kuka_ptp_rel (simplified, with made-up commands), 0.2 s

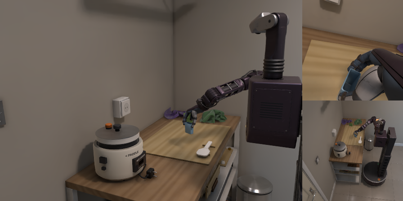R joints 96 83 -112 132 -140 58 -78, 441 -274 153, 17 30 -94, 87 -49 0, 40, tips 13 11 104, 20 64 105, 6 64 105, -9 36 47, -19 35 42. Torso joints 690. Base. Camera 28 977 588, 44 -87 -22, -90 -44 -3

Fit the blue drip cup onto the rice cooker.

PTP_REL {A1 -0.01, A2 0.19, A3 -0.02, A4 -0.05, A5 0.04, A6 -0.20, A7 -0.17}
GRIP(25.3)
SET_base({forward -4.8, left -11.8, turn_left 2.35})
